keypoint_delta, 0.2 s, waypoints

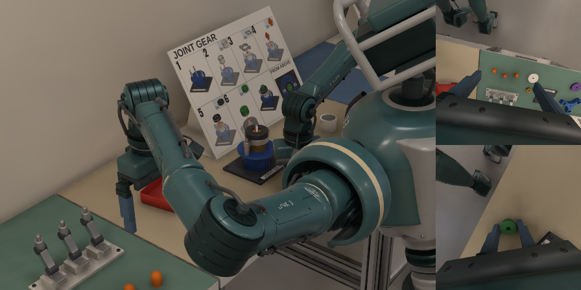R 153 949 1443, 1 100 0, -100 1 -9, 36. L -135 712 1027, 0 100 0, -65 0 -76, 110. Base. Camera 964, -2 50 87, 100 4 0

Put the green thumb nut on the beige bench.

R500500500508500501492500500
